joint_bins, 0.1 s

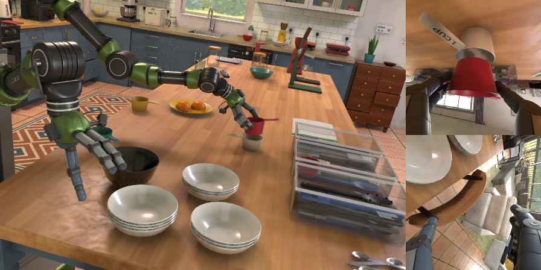R joints 12 49 68 0 -109 0, 818 -370 1110, 72 -14 -67, 66 -13 74, 126, tips 0 -75 146, 12 74 147, -12 74 147. L joints 16 44 52 -33 -40 -78, 879 438 1026, 79 -10 -60, 13 99 0, 71, tips 0 44 146, 12 -43 147, -12 -44 147. Torso joints 666. Camera 1229 -852 1471, -37 86 -37, 89 44 13

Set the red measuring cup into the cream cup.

128 128 128 128 128 128 255 128 128 128 128 128 128 128 128 128 128 128 126 126 130 130 113 128 128 128 128 128 128 128 128 128 128
